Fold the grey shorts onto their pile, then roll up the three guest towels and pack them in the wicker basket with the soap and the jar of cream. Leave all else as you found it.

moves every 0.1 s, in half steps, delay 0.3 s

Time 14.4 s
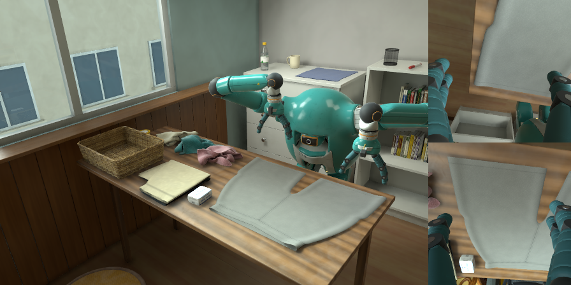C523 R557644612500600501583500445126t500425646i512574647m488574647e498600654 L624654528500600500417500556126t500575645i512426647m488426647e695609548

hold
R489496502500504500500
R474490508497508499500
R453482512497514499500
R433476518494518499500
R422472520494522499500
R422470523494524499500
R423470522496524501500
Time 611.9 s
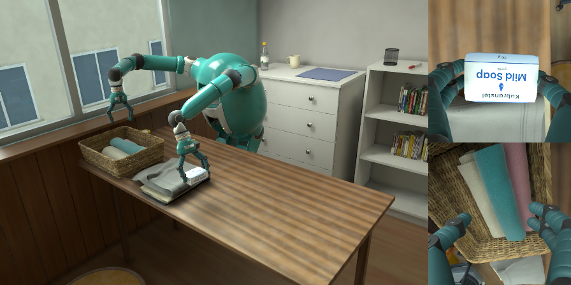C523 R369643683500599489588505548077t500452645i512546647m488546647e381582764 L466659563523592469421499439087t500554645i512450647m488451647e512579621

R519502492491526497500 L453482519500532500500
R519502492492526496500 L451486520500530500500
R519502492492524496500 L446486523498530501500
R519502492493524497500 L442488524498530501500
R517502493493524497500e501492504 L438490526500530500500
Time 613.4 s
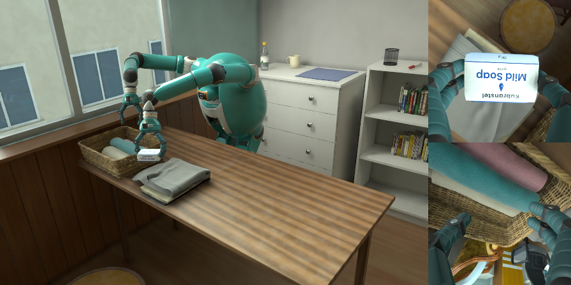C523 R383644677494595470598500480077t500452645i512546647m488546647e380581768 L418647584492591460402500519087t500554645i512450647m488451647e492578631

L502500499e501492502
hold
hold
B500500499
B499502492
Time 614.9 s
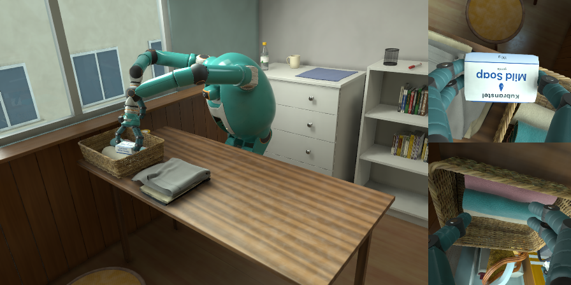C523 R381644708486595472588499452077t500452645i512546647m488546647e406581800 L387647611480591465412499547087t500554645i512450647m488451647e470578636

B493515453
B495511465
B497506479
hold
hold
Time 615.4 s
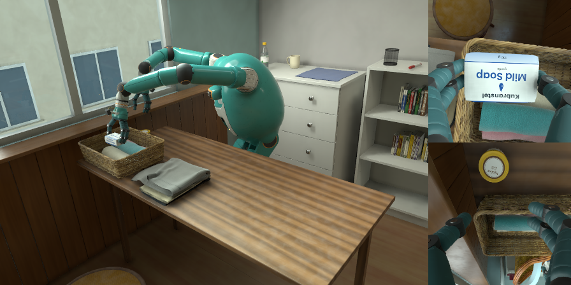C523 R385644732480595476575499434077t500452645i512546647m488546647e427581815 L370646637473591470424499565087t500554645i512450647m488451647e458578642

hold
hold
hold
R500510500t500493500i500507500m500507500 L501508497
R500524500t500487500i500513500m500513500 L499518496
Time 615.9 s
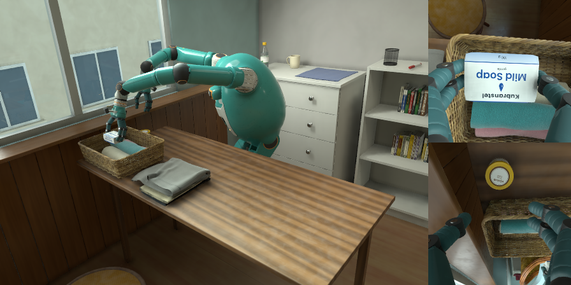C523 R386644735479595477574499433077t500452645i512546647m488546647e428581816 L368647640472591470426499567087t500554645i512450647m488451647e457578643

R502540499498502501500t500489500 L498532494502502499500
R503550498 L497538492
R503554498499502503500 L499542491501502497500
R502552499 L498540494501502497500
R502552499497500502500 L498542497502502499500
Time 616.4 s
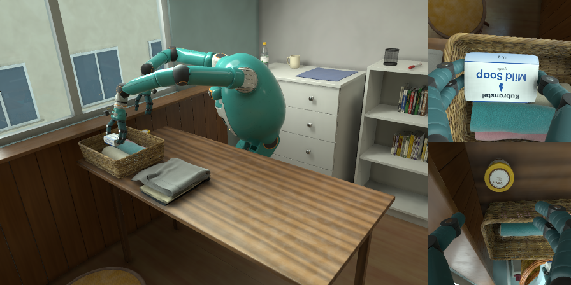C523 R386650735479595476573499432099t500441646i512558647m488558647e427585816 L368652638472592471426499568087t500554645i512450647m488451647e456582642

R500554500497500502500 L499542498
R500554500e497520495 L502542499
R500554500 L500542500
R499552498 L500544500
R499554498 L500544500
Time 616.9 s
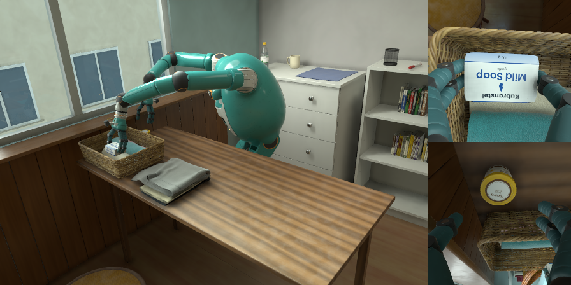C523 R386665734477594475573500431101t500440645i512559647m488559647e426591816 L368663637473592472427500569087t500554645i512450647m488451647e455589643

R497552499 L500542500
R499552498 L501540502
R500542500 L500534500
R500530500 L500524500
R500516500 L500512500
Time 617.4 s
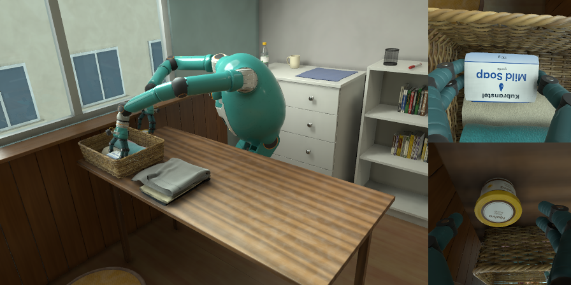C523 R386679734477594475573500431101t500440645i512559647m488559647e425599813 L368675637474592472427500569087t500554645i512450647m488451647e453596645

hold
hold
hold
L500502500
R496500498 L498506497499502498500
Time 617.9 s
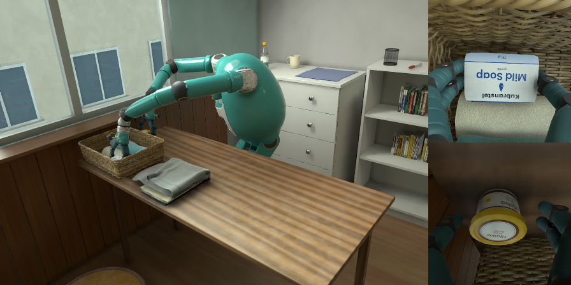C523 R386685734477594475573500431101t500440645i512559647m488559647e425602813 L368679637473592472427500569087t500554645i512450647m488451647e453599645

R495500496 L495508496
R494500494 L495508496
L496508498
L498506497
L499506498
L500506500
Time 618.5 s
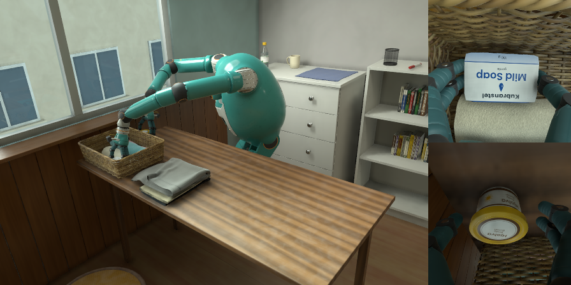C523 R385685733477594475573500431101t500440645i512559647m488559647e425602812 L367681636474592472428500569087t500554645i512450647m488451647e453602647

R499500498 L501508502
L500506500
L500506500
L500506500
L500506500
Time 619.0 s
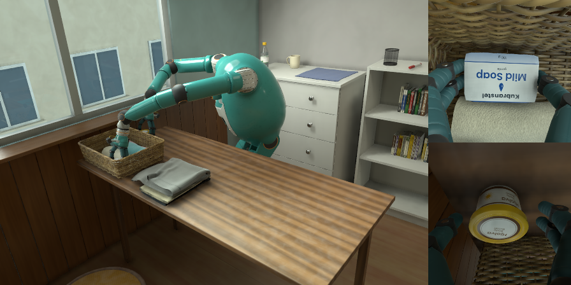C523 R385685733477594475573500431101t500440645i512559647m488559647e425602811 L367683636474592472428500569087t500554645i512450647m488451647e452604648

L498506501
L498506501
L500508500
L500500500
hold
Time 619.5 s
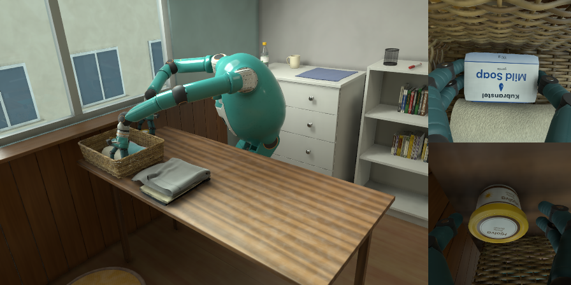C523 R385685733477594475573500431101t500440645i512559647m488559647e425602811 L367685636474592472428500569086t500554645i512450647m488451647e452605649

L500500500
hold
hold
hold
Rt500507500i500496500m500496500 Lt500492500i500507500m500507500
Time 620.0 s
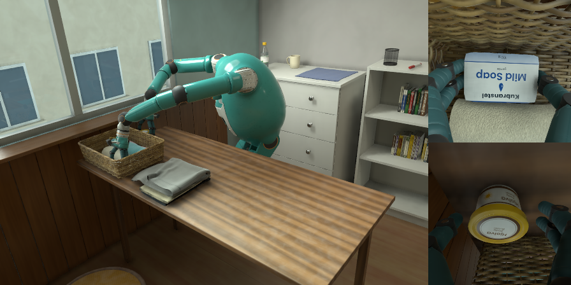C523 R385685733477594475573500431101t500440645i512559647m488559647e425602811 L367685636474592472428500569086t500554645i512450647m488451647e452605648

Lt500498500i500502500m500502500
Rt500505500i500496500m500496500 Lt500501500i500499500m500499500
Ri500496500m500496500 Lt500502500i500497500m500497500
Ri500496500m500496500 Lt500503500i500496500m500496500
Rt500501500i500496500m500496500 Lt500505500i500494500m500494500
Rt500502500i500495500m500496500 Li500493500m500493500
Rt500503500i500495500m500496500 Li500495500
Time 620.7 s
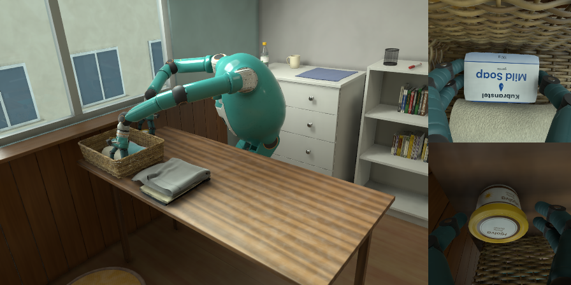C523 R385685733477594475573500431090t500446646i512553647m488553647e425602811 L367685636474592472428500569092t500557645i512448647m488448647e452605649

Rt500503500i500495500m500495500 Lt500501500
Rt500503500i500495500m500495500 Lt500499500
Rt500503500i500495500m500495500
Rt500503500i500495500m500495500
Rt500503500i500495500m500495500
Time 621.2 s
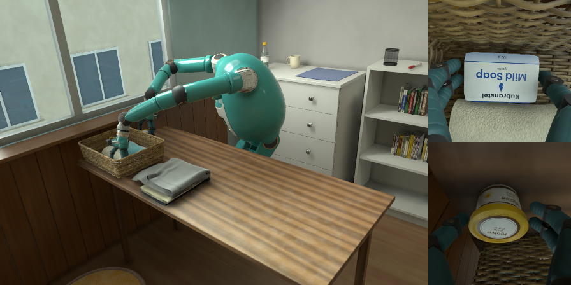C523 R385685733477594475573500431080t500450645i512546647m488547647e425602811 L367685636474592472428500569102t500561645i512441647m488441647e452605649

Rt500504500i500495500m500495500
Rt500504500i500495500m500495500
Rt500504500i500495500m500495500
Rt500505500i500495500m500495500
Rt500505500i500495500m500495500
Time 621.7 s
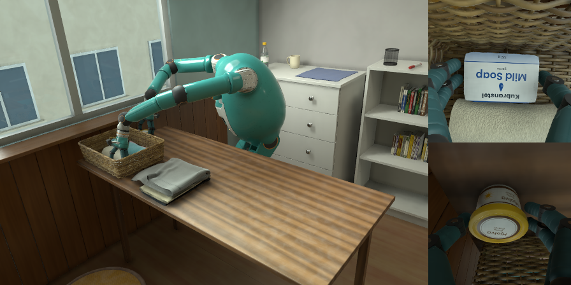C523 R385685733477594475573500431068t500455645i512539647m488540647e425602811 L367685636474592472428500569102t500560645i512441647m488441647e452605649

Rt500505500i500495500m500495500
Rt500499500i500499500m500495500
Rt500501500i500499500m500499500
Rt500507499i500495499m500496499
Rt500514498i500491498m500492498
Rt500515498i500489498m500490498
Rt500514498i500488498m500489498
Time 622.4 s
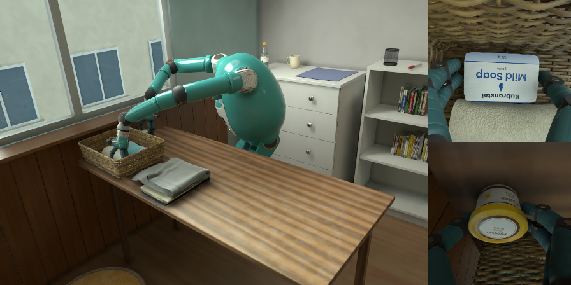C523 R385685733477594475573500431060t500458646i512535647m488534647e425602811 L367685636474592472428500569102t500560645i512441647m488441647e452605649

Rm500488498
hold
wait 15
R500484500 L500486500
R500468500 L501470502
R500448500 L503452501
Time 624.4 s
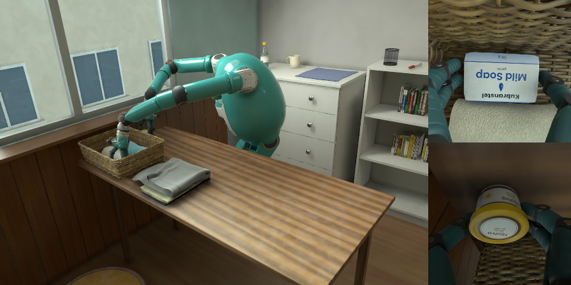C523 R385685733477594475573500431056t500461645i512534647m488534647e425602811 L367685636474592472428500569102t500560645i512441647m488441647e452605649

R502438499 L506444501
R501432497 L504436502
R503436498 L505436504
R501438497 L508438504502498499500
R501436494e503464501 L512434504
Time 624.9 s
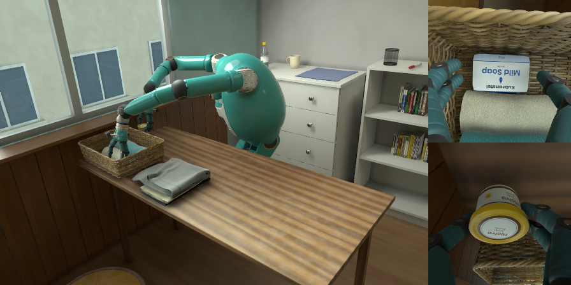C523 R385671733477594475573500431056t500461645i512534647m488534647e426595813 L367672636473592472428500569102t500560645i512441647m488441647e454595644

R499432484e501462490 L519434504
R496430476e500466481 L526436502
R494438466500502500500 L529442500
R493448459 L532446501
R493470457 L534460501502504499500
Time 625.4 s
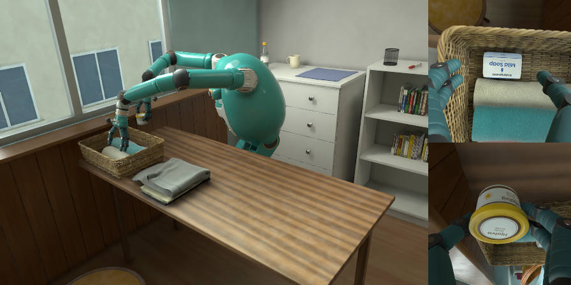C523 R385654730477594475573500432056t500461645i512534647m488534647e426586812 L371655637474592472427500569102t500560645i512441647m488441647e458581639

R490482456 L534464501503506498500
R492492455 L539468501502508496500
R493494452 L545470499502510496500
R492494448 L550472496503510498500
R490494442 L554474495503508498500
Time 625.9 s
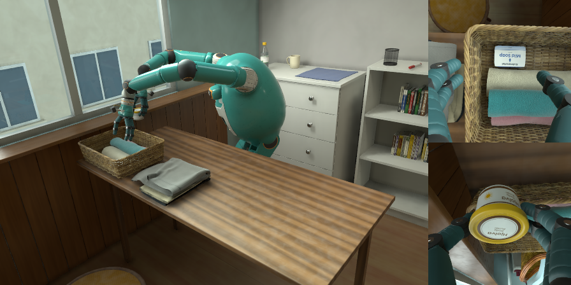C523 R382646718477594475572500431056t500461645i512534647m488534647e424584801 L381643637474593474430500572102t500560645i512441647m488441647e466571631

R491496439e499498436 L557476496502508496500
R492496436 L561478494502510496500e550474467
R490496434 L565480493502510496500
R490496430 L569484493504510495500
R489498426 L574488492504508495500
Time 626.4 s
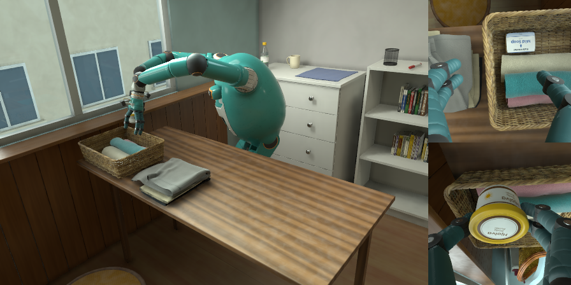C523 R379645703477594476572500431056t500461645i512534647m488534647e423585785 L395636636473594478437500578102t500560645i512441647m488441647e479563621

R488500424 L576492491503508498500
R492498436 L564494492502508499500
R495498453 L546498494502506496500
R496498476 L523498499
hold
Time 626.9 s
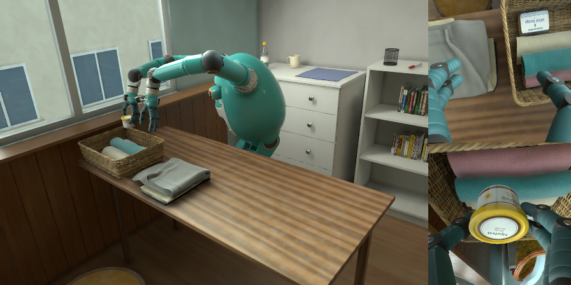C523 R376645683477594475572500431056t500461645i512534647m488534647e427589763 L414633633473595482443500582102t500560645i512441647m488441647e495561610

L500500500500500500500
hold
R500500500
hold
R499500503
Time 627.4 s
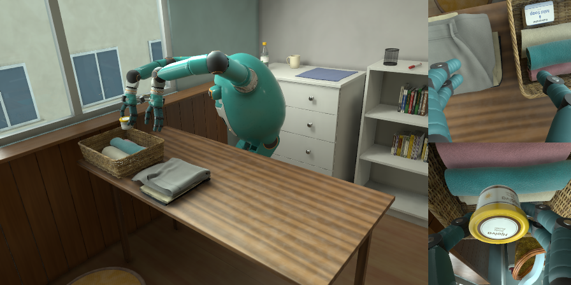C523 R376645680476594475572500431056t500461645i512534647m488534647e428589759 L417633633474595483445500583102t500560645i512441647m488441647e498562609

R499500506 B500500502
R497498509 B500500504
R497498509500502500500 B500499505
R496498512500504500500 B500499506
R497500517 B501499508
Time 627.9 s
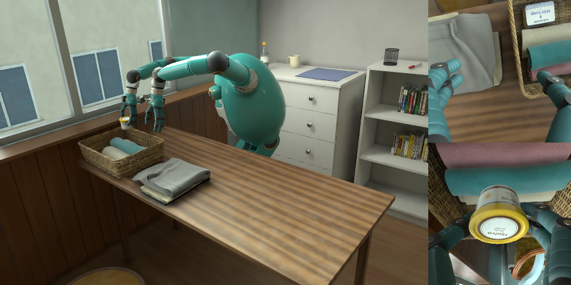C523 R376645681476594475573500431056t500461645i512534647m488534647e428589759 L418633632475595483444500583102t500560645i512441647m488441647e498562609

R494500520500504500500 B501500509
R493500522500504500500e493490519 L500500500 B501500510
R491498523500504500500 B500499512
R493496526500506500500 B500499514
R492500532500506500500 B501499514
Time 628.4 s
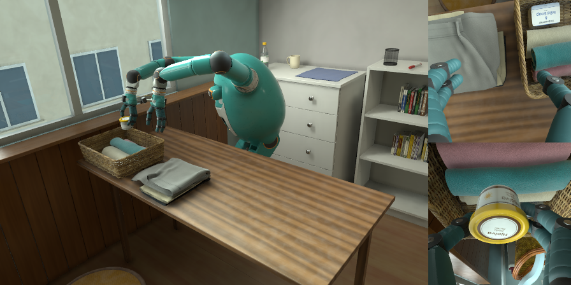C523 R375645681476594475572500431056t500461645i512534647m488534647e425588761 L420633629475595482442500581102t500560645i512441647m488441647e502562608

R489498531500506500500 B501499515
R488500532500506500500 B501498516
R490500535500506500500 B501498518
R490498540500508500500 B501499519
R489498541500508500500 B501499520
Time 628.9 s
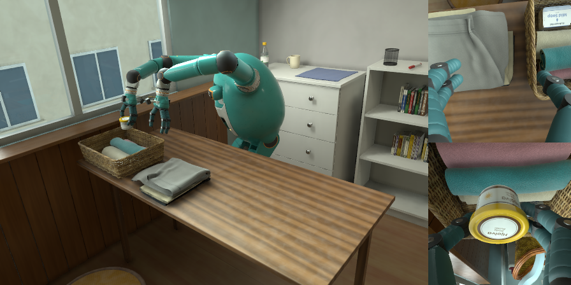C523 R375645681476594475572500431056t500461645i512534647m488534647e421587763 L426633624476595481437500578102t500560645i512441647m488441647e508561607

R486500540500508500500 B501499520
R487500542500508500500e491490537 B501498521
R486498545502510499500e494488538 B501498522
R486496548500510500500e492490539 B501498523
R486498548500510500500e491494544 B501498523
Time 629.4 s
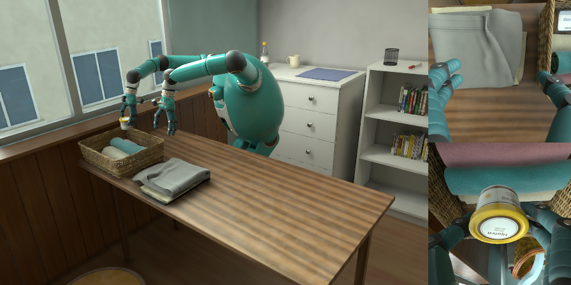C523 R375645680476594475572500431056t500461645i512534647m488534647e415586765 L434633617478595479432500573102t500560645i512441647m488441647e517562606

R486500548500508500500e491494544 B501498524
R485500550502508499500e492494543 B501498524
R485496550500510500500e494492545 B501499525
R485500550500510500500e494494545 B501499525
R485500550500510500500 B502498525
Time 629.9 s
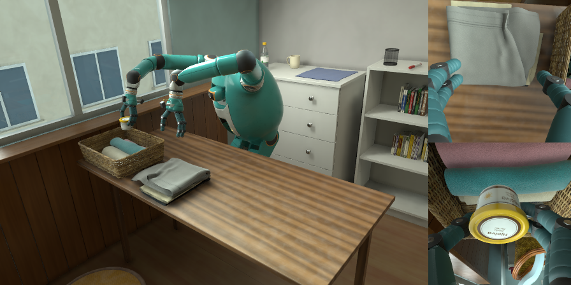C523 R375645681476594475573500431056t500461645i512534647m488534647e409584767 L444633609479595477425500567102t500560645i512441647m488441647e528562606

R484498551500510500500 B502498525
R484500551501510497500 B501498525
R485500550501510497500 B501498524
R487498549500510500500 B501498524
R484498549500510500500 B501498524
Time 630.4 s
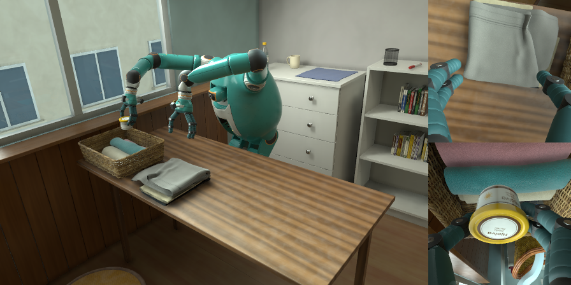C523 R375645680477594475573500431056t500461645i512534647m488534647e404583768 L455633602482595476420500559102t500560645i512441647m488441647e539562607

R484498549500510500500 B501498525
R486498548500510500500e499488542 B501498524
R486500548500508500500 B501498523
R486498548500508500500 B501498523
R486498545500510500500 B502499522
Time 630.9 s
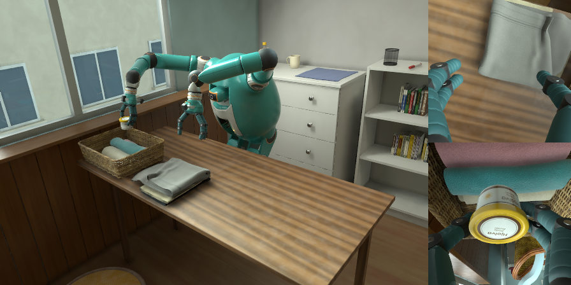C523 R376645680477594475572500431056t500461645i512534647m488534647e399581768 L467633597484595474414500552102t500560645i512441647m488441647e550562609

R487500542500508500500 B502499521
R488500539502508499500 B501499520
R488498539500508500500 B500498520
R489498541500508500500 B501498519
R489500538500506500500 B501499518
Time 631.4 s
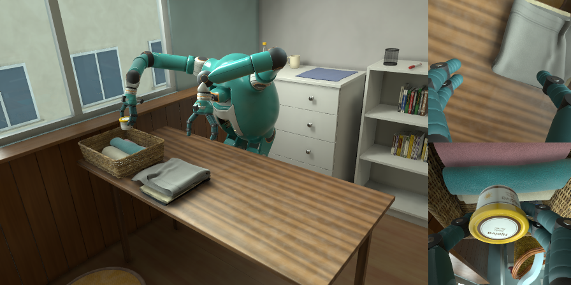C523 R376645680477594475573500431056t500461645i512534647m488534647e395580768 L478633593486595473411500545102t500560645i512441647m488441647e560562612

R489500534500506500500 B501499516
R491500530500506500500 B501499515
R491498530500506500500 B501499514
R491500527500506500500 B500499513
R493498522e503488519 B500499512
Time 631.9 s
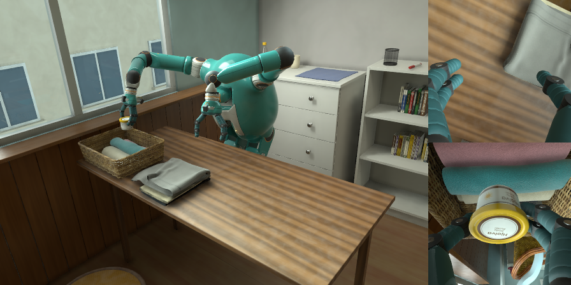C523 R376645680477594475573500431056t500461645i512534647m488534647e392580769 L487633590488595472408500539102t500560645i512441647m488441647e567562614

R494498520503504501500e503490515 B501499511
R495498518500504500500 B501499509
R495502515500504500500 B500499508
R494498513 B500500507
R498496511500502500500 B500500505
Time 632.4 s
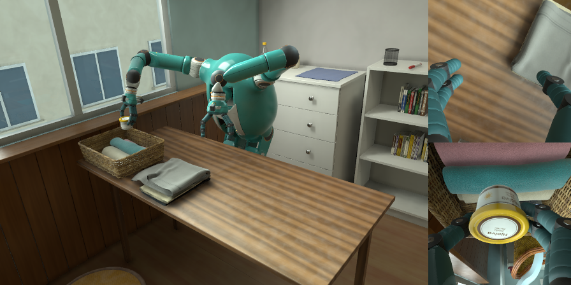C523 R376645680477594475573500431056t500461645i512534647m488534647e391579768 L493633589489595471406500535102t500560645i512441647m488441647e572562617

R499498506 B500500503
R499500503
hold
hold
hold
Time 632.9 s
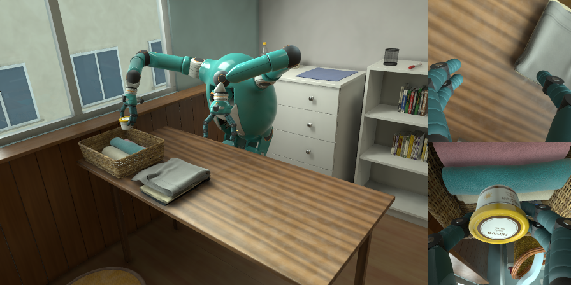C523 R376645680477594475573500431056t500461645i512534647m488534647e390579768 L495633588490595471406500533102t500560645i512441647m488441647e574562617

R487502494
R468504488
R451508480
R439510473500498500500
R434512472
R431512471
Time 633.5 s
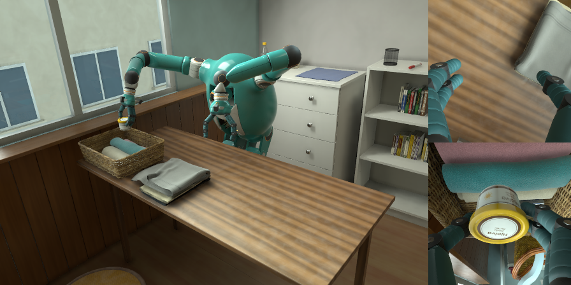C523 R371646678477594475573500431056t500461645i512534647m488534647e390580766 L495633588490595471406500533102t500560645i512441647m488441647e574562617

R431512471
R431510471
R432512473
R435510473501498502500e509518444
R447508477e511516452
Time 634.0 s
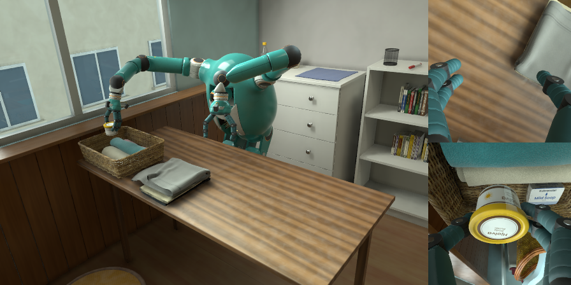C523 R353649671477594475573500432056t500461645i512534647m488534647e390586754 L495633588490595471406500533102t500560645i512441647m488441647e574562617

R463504484e509514463
R481502493498500501500e504506481
hold
R498500501
hold
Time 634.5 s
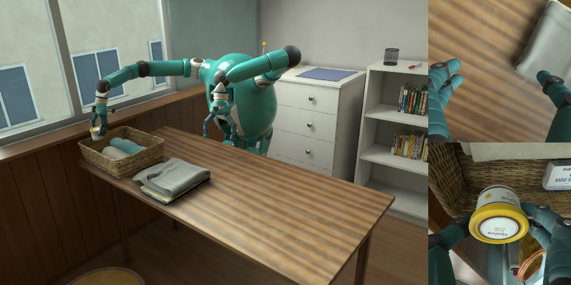C523 R339651665477594475574500433056t500461645i512534647m488534647e392590743 L495633588490595471406500533102t500560645i512441647m488441647e574561617

hold
R501508494
R502520489
R505534485
R505542482
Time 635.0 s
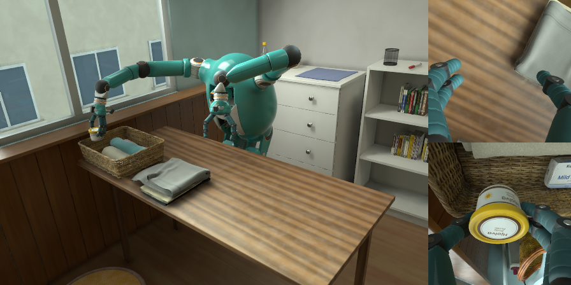C523 R338652665477594475574500433056t500461645i512534647m488534647e392590742 L495633588490595471406500533102t500560645i512441647m488441647e574561617

R504546488
R504548495
R502548499
R500552500
R498550501
